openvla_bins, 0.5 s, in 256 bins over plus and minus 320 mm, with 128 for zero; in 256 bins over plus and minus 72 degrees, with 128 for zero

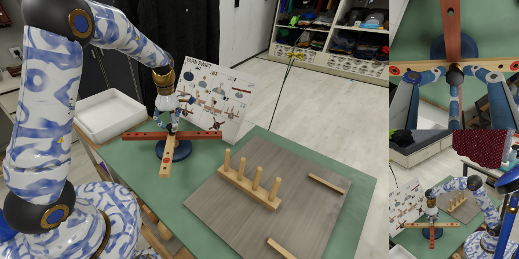R -94 -15 777, 4 78 62, -57 53 -63, 37, tips 0 -26 146, 23 14 146, -23 14 146. Base. Camera 1419, -4 -78 -63

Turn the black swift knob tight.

128 128 128 128 135 134 31 128 131 127 125 126 127 131 126 127 128 128 128
